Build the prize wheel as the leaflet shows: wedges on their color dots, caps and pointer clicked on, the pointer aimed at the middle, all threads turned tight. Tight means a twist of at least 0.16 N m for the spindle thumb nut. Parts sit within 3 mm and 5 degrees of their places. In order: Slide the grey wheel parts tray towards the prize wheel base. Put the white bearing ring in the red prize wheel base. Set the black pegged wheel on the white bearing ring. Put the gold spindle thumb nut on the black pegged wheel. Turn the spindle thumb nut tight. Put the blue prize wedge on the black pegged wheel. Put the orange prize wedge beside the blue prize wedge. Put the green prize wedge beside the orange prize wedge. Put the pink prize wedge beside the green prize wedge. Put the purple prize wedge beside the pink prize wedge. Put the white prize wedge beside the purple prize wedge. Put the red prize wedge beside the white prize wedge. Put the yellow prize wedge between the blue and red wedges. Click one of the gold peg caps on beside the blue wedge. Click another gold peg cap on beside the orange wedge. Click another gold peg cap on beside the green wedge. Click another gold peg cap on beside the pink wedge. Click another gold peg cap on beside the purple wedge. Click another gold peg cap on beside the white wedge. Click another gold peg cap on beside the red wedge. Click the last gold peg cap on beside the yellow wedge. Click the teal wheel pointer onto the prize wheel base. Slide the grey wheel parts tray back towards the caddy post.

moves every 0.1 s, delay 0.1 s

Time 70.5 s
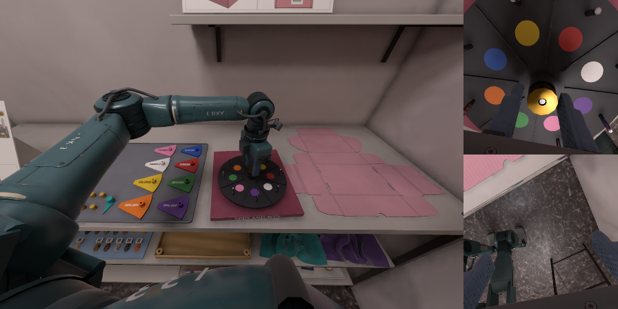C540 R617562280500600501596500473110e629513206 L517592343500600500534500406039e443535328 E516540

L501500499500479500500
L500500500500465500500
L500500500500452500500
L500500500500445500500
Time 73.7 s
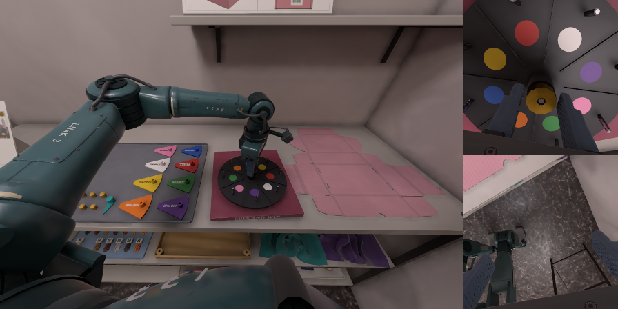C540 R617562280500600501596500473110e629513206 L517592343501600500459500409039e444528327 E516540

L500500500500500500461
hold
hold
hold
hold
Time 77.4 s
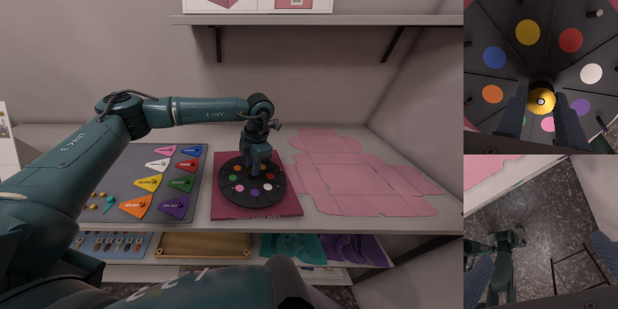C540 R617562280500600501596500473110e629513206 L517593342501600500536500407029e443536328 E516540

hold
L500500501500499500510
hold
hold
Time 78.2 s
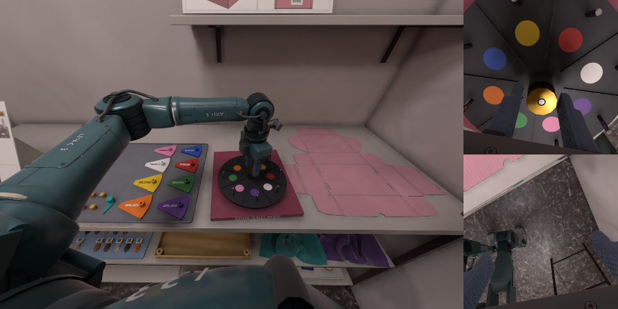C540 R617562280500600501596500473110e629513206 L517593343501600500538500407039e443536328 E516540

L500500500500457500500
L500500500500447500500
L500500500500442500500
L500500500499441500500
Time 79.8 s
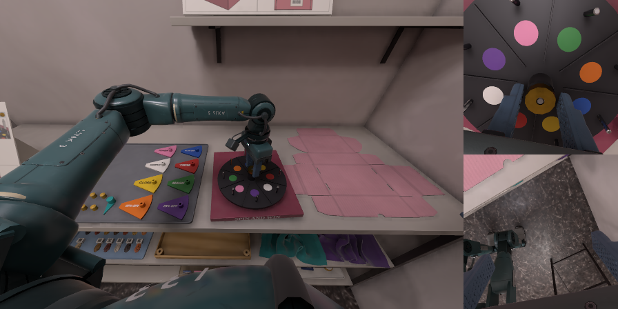C540 R617563280500600501596500473110e629513206 L517593343499600500455500589039e444533327 E516540

L500500500500450500500
L500500500500462500500e498495499
L500500500500478500500
hold
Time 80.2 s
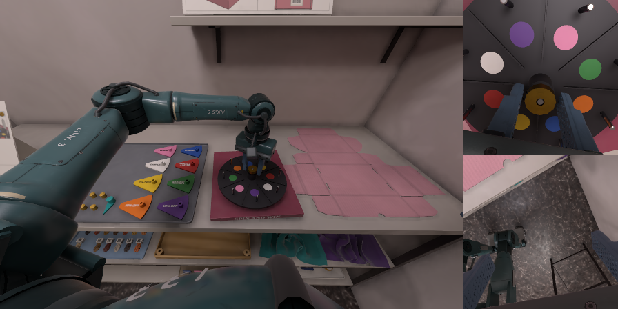C540 R617562280500600501596500473110e629513206 L517593343500600500410500544039e444532327 E516540

hold
hold
L500500500500500500461
hold
hold
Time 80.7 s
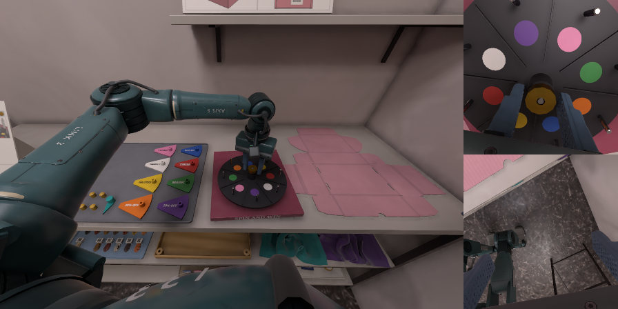C540 R617562280500600501596500473110e629513206 L517592343500600500409500542034e444531327 E516540

hold
L500500500500503500500
L500500500500513500500
L500500500500526500500
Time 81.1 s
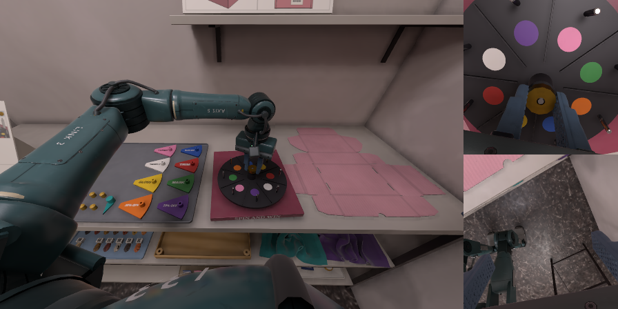C540 R617562280500600501596500473110e629513206 L517592342500600500410500543029e444531327 E516540

L500500500500539500500
L500500500500549500500
L500500500500553500500
L500500500500554500500
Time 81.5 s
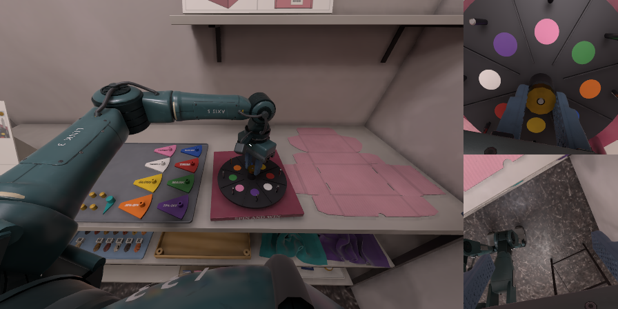C540 R617562280500600501596500473110e629513206 L517592342499600500442500582029e444532327 E516540

L499500500500554500500
L499500501500554500500
L499500501500554500500
L500500501500554500500
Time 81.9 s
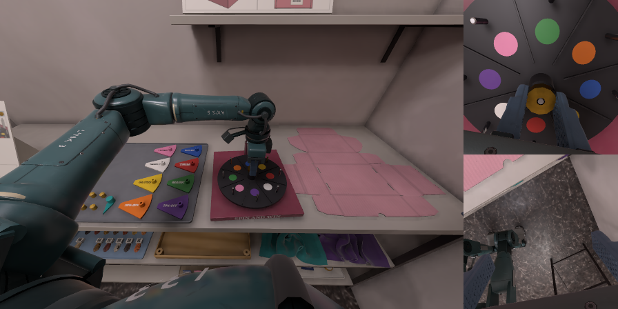C540 R617562280500600501596500473110e629513206 L517592342499600500516500599029e444533327 E516540

L500500501500554500500
L500500501500551500500e501497500
L500500501500536500500
L500500501500521500500
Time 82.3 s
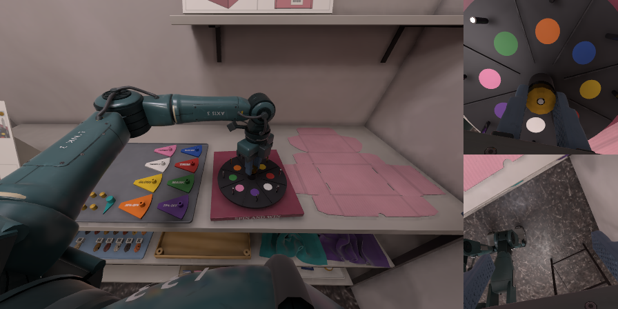C540 R617562280500600501596500473110e629513206 L517593342500600501580500560029e444534328 E516540

L500500501500512500500
L500500501500510500500
L500500501500510500500
L500500501500511500500
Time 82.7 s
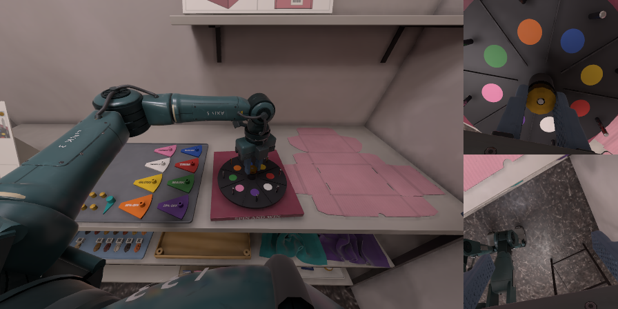C540 R617562280500600501596500473110e629513206 L517593342500600501592500539029e444533328 E516540

L500500501500516500500
L500500501500521500500
L500500501500523500500
L500500501500524500500
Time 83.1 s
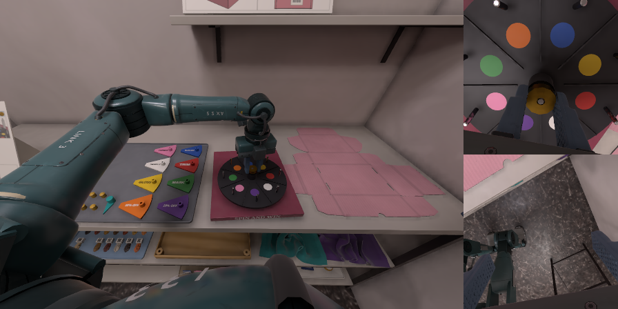C540 R617562280500600501596500473110e629513206 L517593342500600501599500516029e444534328 E516540

L500500501500524500500
L500500501500524501500
L500500501500524501500
L500500501500523500500
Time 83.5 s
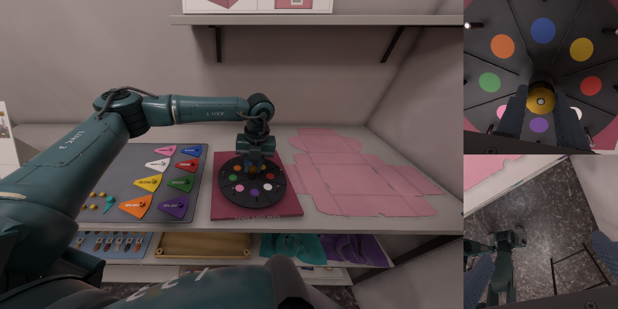C540 R617562280500600501596500473110e629513206 L517593342500600501598500482029e443534328 E516540

L500500501500518500500
L500500500500496500500
hold
hold
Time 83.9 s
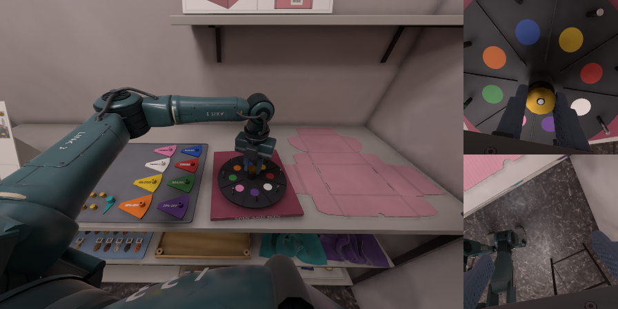C540 R617562280500600501596500473110e629513206 L517593342501600500594500465029e443535328 E516540

hold
hold
L500500500500499500515
hold
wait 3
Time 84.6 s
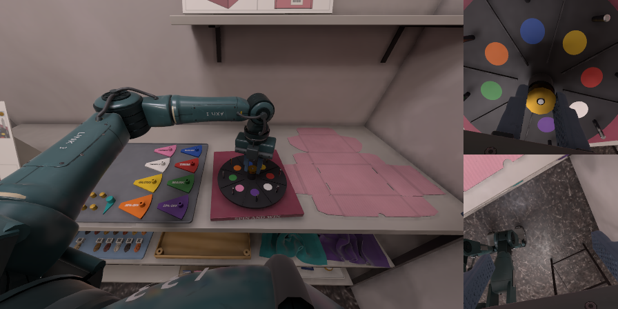C540 R617562280500600501596500473110e629513206 L517593342500600500595500469031e443535328 E516540

hold
L500499500
L500493500
L498487502500498500500
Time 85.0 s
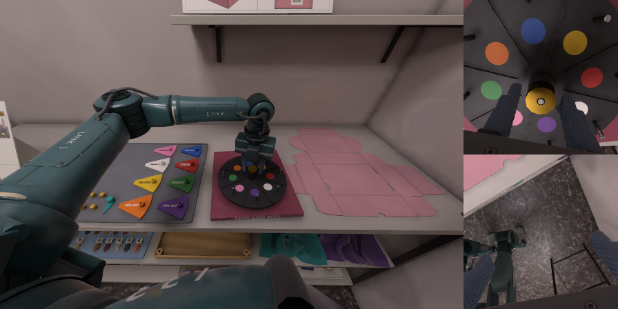C540 R617562280500600501596500473110e629513206 L517593342500600500595500469044e443535328 E516540

L491483508500494500500
L481483515500488500500
L470486524500481500500
L462490531500476500500
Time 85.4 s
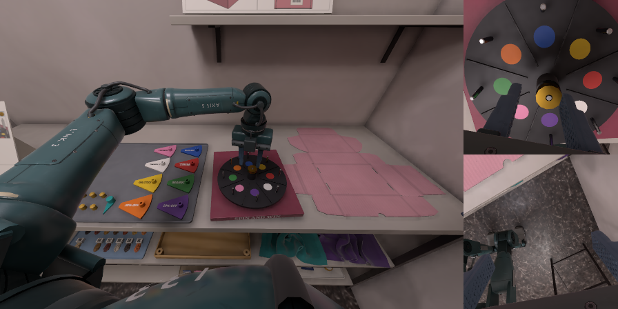C540 R617562280500600501596500473110e629513206 L513586346501600500598500478044e440532327 E516540

L455494536499472500500
L452497538499469500500
L450501540500468500500
L450505540500469501500
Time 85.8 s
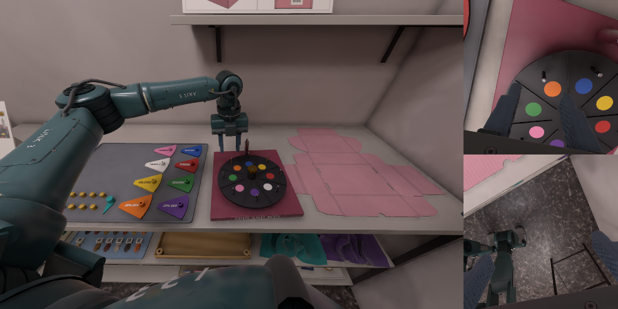C540 R617562280500600501596500473110e629513206 L495583360501600500598499517044e429531325 E516540

L450509540500469501500
L452512539500469500500
L457515535500472500500
L463517530500476500500
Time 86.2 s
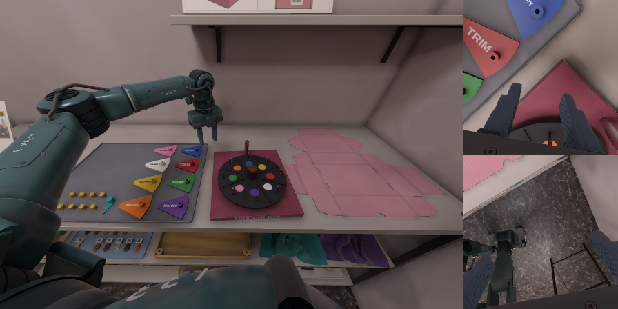C540 R617562280500600501596500473110e629513206 L475586376500600500580500559044e422533323 E516540

L472520524500482500500
L479520517501487501500
L488517510501493501500
L495512505501497500500
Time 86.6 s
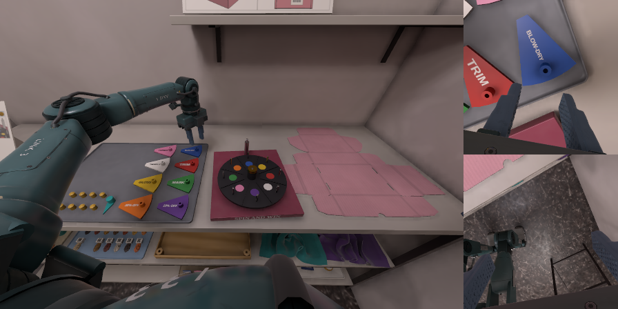C540 R617562280500600501596500473110e629513206 L462594387500600499561500580044e422537324 E516540

L499507501
hold
hold
L501501500500500500485
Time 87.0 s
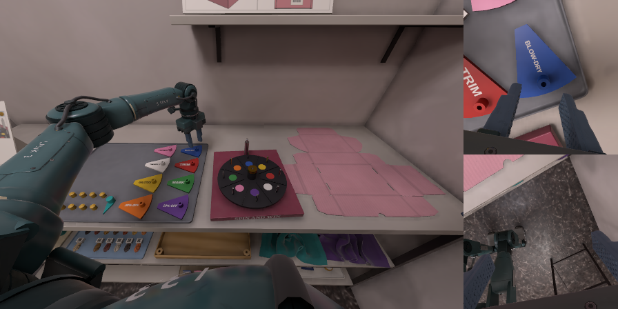C540 R617562280500600501596500473110e629513206 L460598388500600500558500581044e421539324 E516540

L501507502
L500514503
L500518503499500501500
L500518501
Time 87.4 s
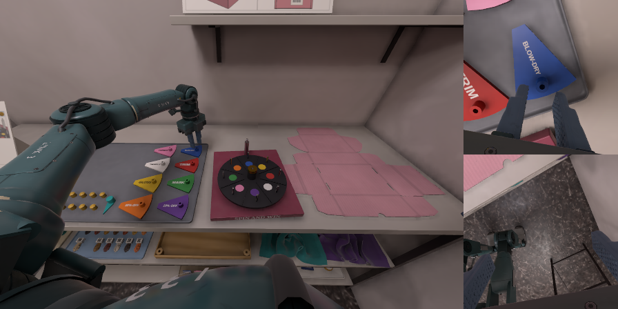C540 R617562280500600501596500473110e629513206 L460601389500600500558500581029e422540324 E516540

L500515500e503504501
L499511500e500500499
hold
L500502500
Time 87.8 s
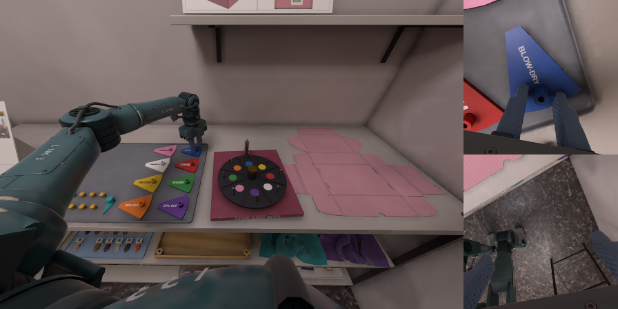C540 R617562280500600501596500473110e629513206 L460607389500600499558501581029e424542324 E516540

hold
hold
L500500500500500500471
hold
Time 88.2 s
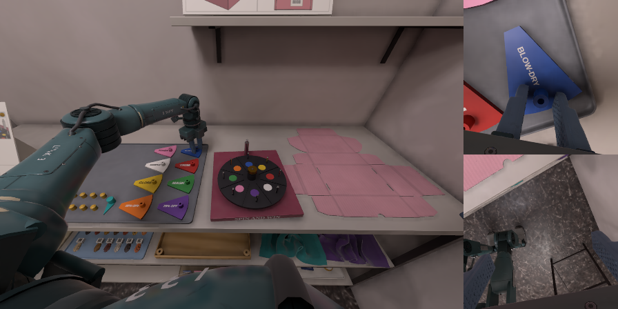C540 R617563280500600501596500473110e629513206 L460608389499600499558501581029e424543324 E516540

hold
hold
hold
hold
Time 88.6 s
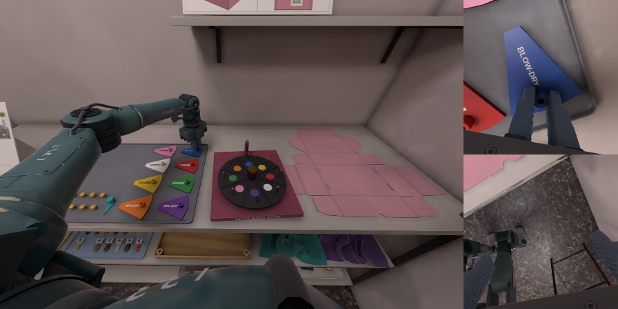C540 R617563280500600501596500473110e629513206 L460608389499600499558501581015e424543324 E516540

L500499500
L500494500
L500486500
L502476499501498500500
L507469498500495500500
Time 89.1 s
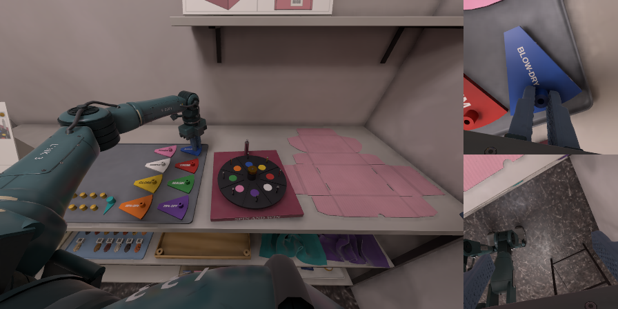C540 R617563280500600501596500473110e629513206 L460604389499600499558501581015e424541324 E516540

L517464494500486500500
L528462489500477500500
L540463484500467500500
L548468481500460500500
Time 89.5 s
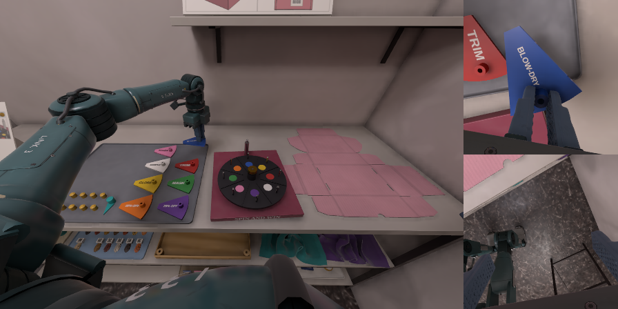C540 R617563280500600501596500473110e629513206 L469589386500600500536500593015e425535325 E516540

L552476479500456500500
L553483479500455500500
L553491479500455499500
L552497480500455499500
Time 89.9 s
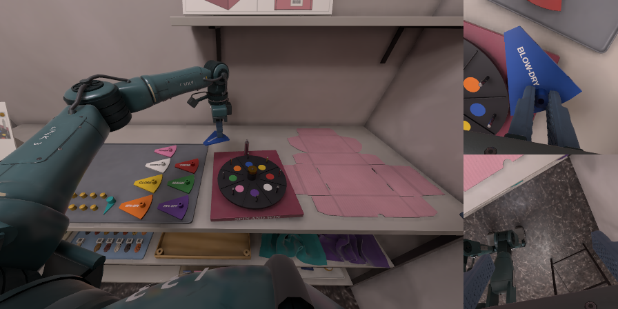C540 R617563280500600501596500473110e629513206 L491580377499600500474500597015e434530326 E516540

L548505481499458499500
L543510483499463500500
L534516487500470500500
L526517490500477500500
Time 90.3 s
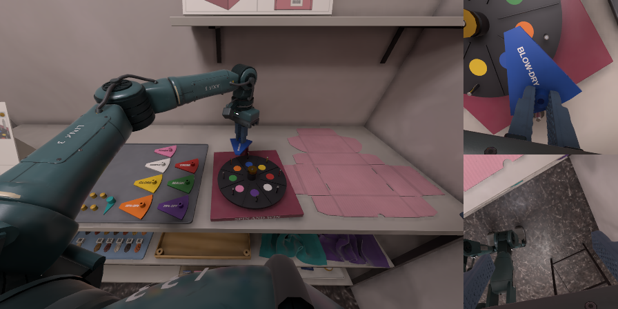C540 R617563280500600501596500473110e629513206 L510582369500600499426500568015e447530327 E516540

L515516494500486500500
L508513497500493500500
L502508499
hold
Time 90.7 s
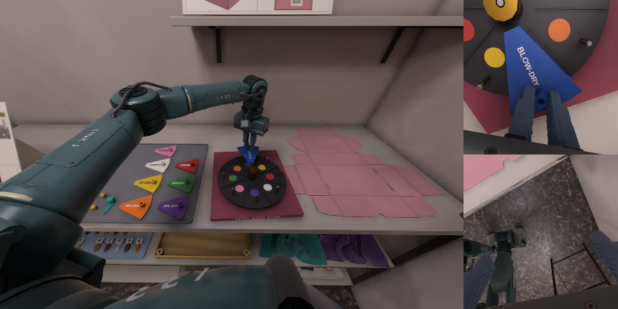C540 R617563280500600501596500473110e629513206 L516589367500600500415500553015e453532327 E516540

L500500500
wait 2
L500502500500500499500
L500504500
L499505500500500499500
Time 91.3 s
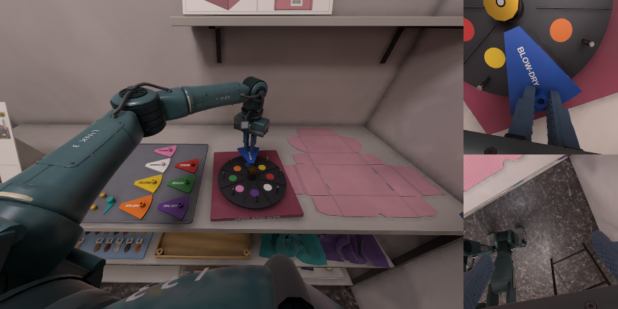C540 R617563280500600501596500473110e629513206 L516589367501600500415501553015e452533327 E516540

L499506500
L500506500
L500506500
L500505500
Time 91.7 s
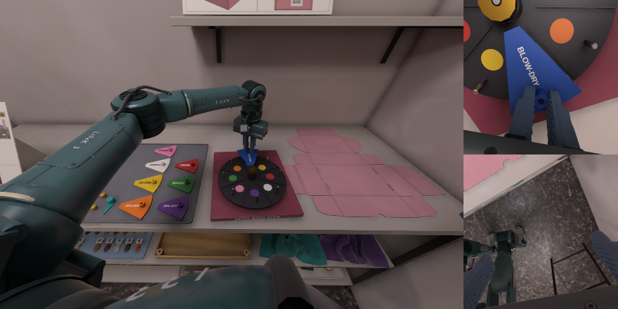C540 R617563280500600501596500473110e629513206 L516592367501600500415501553015e452534327 E516540

L500506500
L500506500
L500506500
L500506500
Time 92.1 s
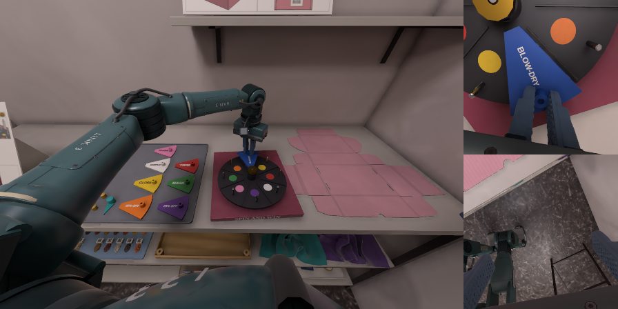C540 R617563280500600501596500473110e629513206 L516594367501600500415501553015e452536327 E516540

L500506500
L500506500
L500505500
L500505500
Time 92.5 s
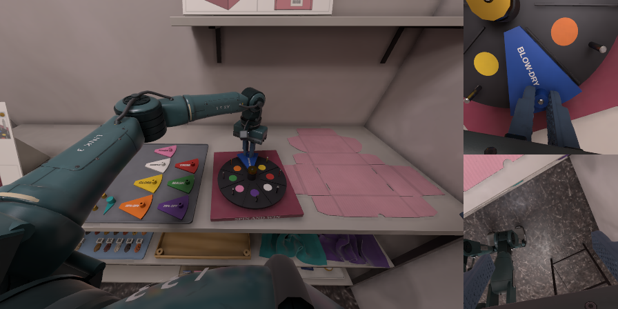C540 R617563280500600501596500473110e629513206 L516597367501600500415501553015e452537327 E516540

L500506500
L500506500
hold
hold
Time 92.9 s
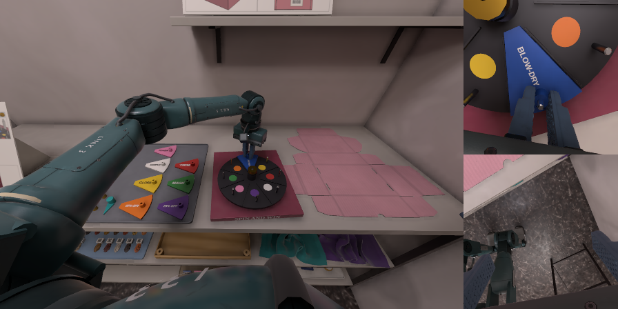C540 R617563280500600501596500473110e629513206 L516599367501600500415501553015e452538327 E516540

L500500500500500500515
hold
hold
hold
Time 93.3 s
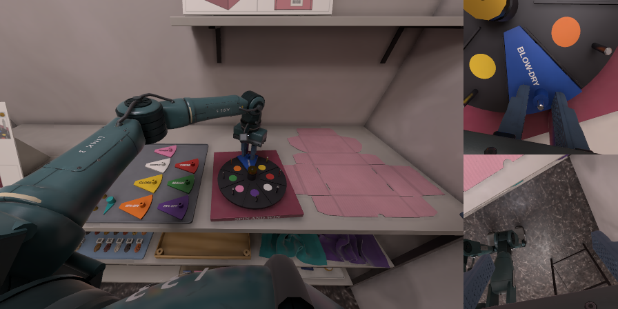C540 R617563280500600501596500473110e629513206 L516599367501600500415501553030e452538327 E516540

hold
L500497500
L500490500
L496482498500502500500e493486499
L490476494500505500500e484484499
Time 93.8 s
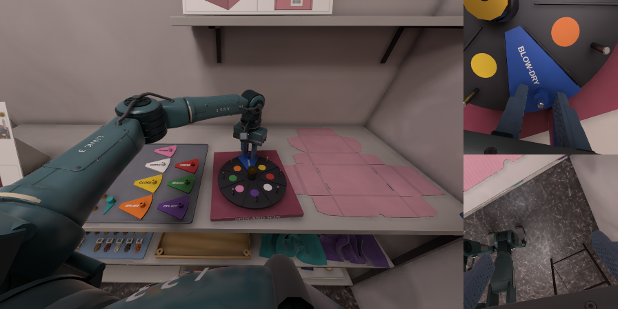C540 R617563280500600501596500473110e629513206 L516597367501600500415501553030e452537327 E516540

L478476488500510500500e470486499
L466480481500516500500
L455487476500521500500
L448493472500525500500
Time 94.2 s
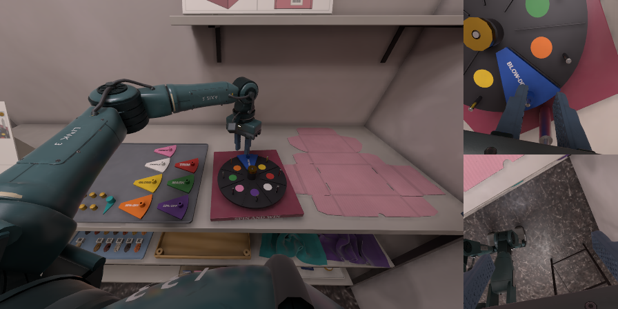C540 R617562280500600501596500473110e629513206 L507588362501600500424501565030e440531327 E516540

L444498470500527500500
L443502468500528501500
L443504468500528501500
L444505469499527501500
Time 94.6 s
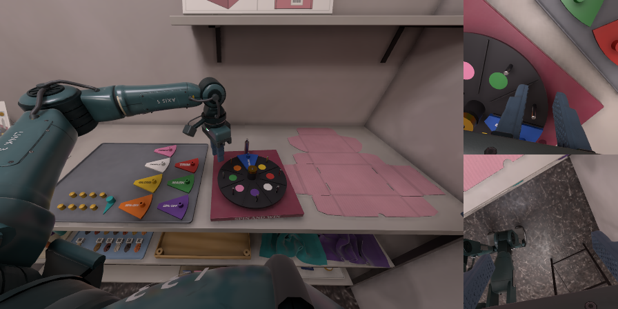C540 R617562280500600501596500473110e629513206 L485586350501600501453500588030e415530321 E516540

L444505469499527501500
L443506469500527500500
L444507469500527500500
L444509469499527501500
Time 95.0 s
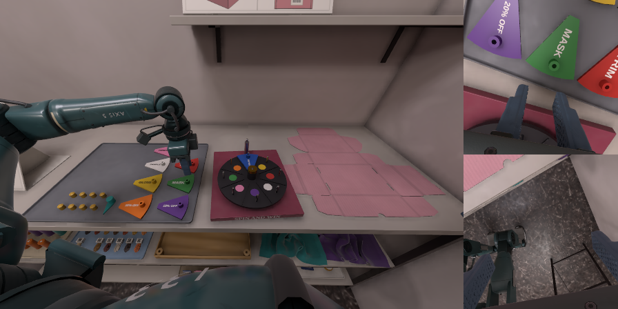C540 R617562280500600501596501473110e629513206 L462588337501600501490500599030e393533306 E516540

L447510471499526501500
L452510474500524501500
L460511478500520501500
L468512482499516501500
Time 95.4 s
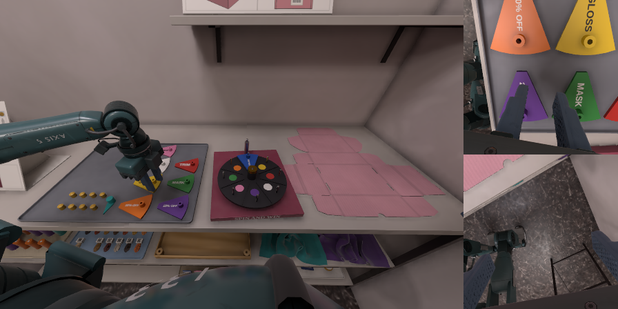C540 R617562280500600501596500473110e629513206 L440592325501600500527500596030e376537284 E516540

L478512488499511500500
L487511493500506500500
L494508497
L498503499500501501500
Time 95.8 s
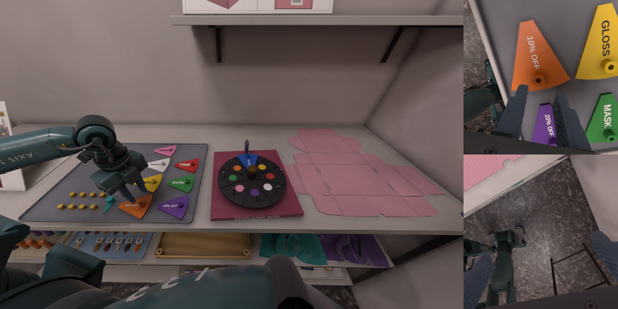C540 R617562280500600501596500473110e629513206 L430597319501600500543500590030e372539271 E516540

hold
L500500500
hold
L500505500
